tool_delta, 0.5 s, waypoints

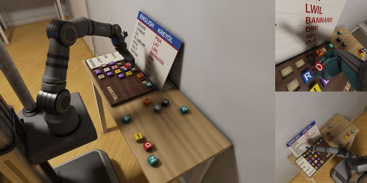R -52 667 920, -9 94 32, 72 29 -63, 26, tips 13 20 105, 18 58 105, 3 59 105. Base. Camera 755, 0 69 72, 100 0 0

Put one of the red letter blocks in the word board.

R531396552485507536485t501512497i499492498m500496499 B500500500
